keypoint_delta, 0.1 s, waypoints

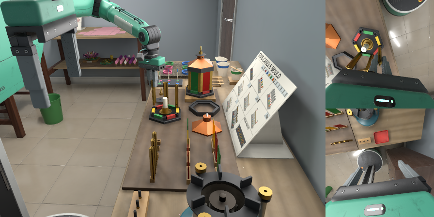R -164 141 376, 0 100 0, -7 0 -100, 110. L -57 421 1068, 1 100 -1, -82 2 57, 13. Base. Camera 575, -2 45 89, 100 3 0

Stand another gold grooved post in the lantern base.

R500500500500500499500500499 L501508502508500493488500507 B500500500
